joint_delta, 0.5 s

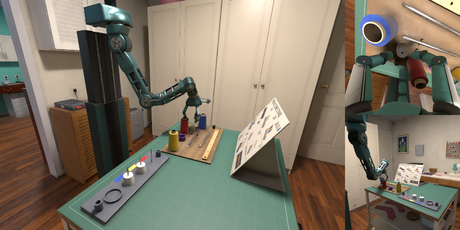R joints -24 18 102 35 -98 129, 433 229 93, 0 0 -100, -5 -100 0, 50, tips 0 -33 152, 29 17 153, -29 17 152. Torso joints 761. Base. Camera 838 -670 452, -50 80 -32, 85 53 0

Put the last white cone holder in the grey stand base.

R500474421496586440501t500501500i500500500m500500500 B500500500
